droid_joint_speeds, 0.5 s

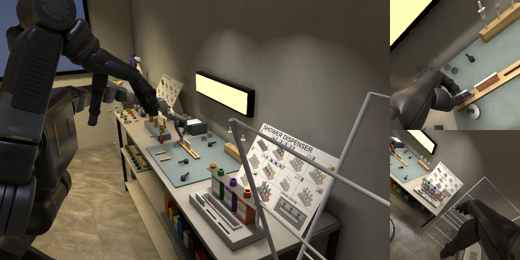R joints 107 67 -38 103 -75 115 -162, 322 -342 549, 0 0 -100, 89 45 0, 96, tips 15 -12 123, 21 106 124, 4 106 125, -13 107 122, -28 104 102. L joints 71 74 -94 56 99 -28 -1, 493 662 81, 3 1 -100, -95 -32 -3, 0, tips 15 -38 124, 24 -53 126, 6 -55 125, -10 -40 61, -21 -39 55. Torso joints 307. Base. Camera 410 -916 736, 10 92 -37, 99 -11 -2

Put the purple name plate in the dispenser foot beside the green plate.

[0.00, 0.00, 0.00, 0.00, 0.00, 0.00, 0.00, 0.00, 0.000, 0.000, 0.000, 0.000, 0.000, 0.000, 0.000, 0.000, 0.000, 0.000, 0.000, 0.000, 0.000, 0.000, 0.000, 0.04, 0.03, 0.02, 0.04, -0.05, -0.05, 0.02, 1.00, 0.000, 0.000, 0.000, 0.000, 0.000, 0.000, -0.001, 0.002, -0.001, 0.000, -0.002, -0.007, -0.001, -0.002, -0.006, 0.000, 0.000, 0.000, 0.000]
